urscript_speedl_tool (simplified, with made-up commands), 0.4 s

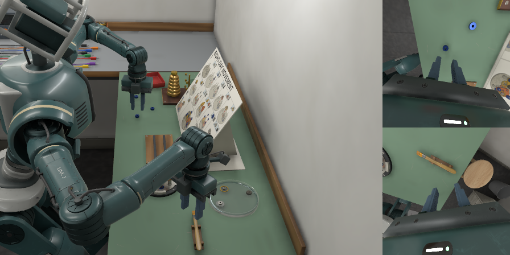R 43 794 833, 0 100 0, 70 0 -71, 40. L -160 875 1468, 0 100 -1, 100 0 -8, 26. Base. Camera 935, 3 55 84, 100 -5 0

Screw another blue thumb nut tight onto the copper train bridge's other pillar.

right: speedl(in_tool([0.000, 0.000, 0.000, 0.00, 0.00, 0.00]), a=5)
right: rq_move(163)
left: speedl(in_tool([0.044, -0.017, 0.040, -0.01, -0.01, -0.24]), a=5)
left: rq_move(195)
set_base([0.000, 0.000, 0.000])
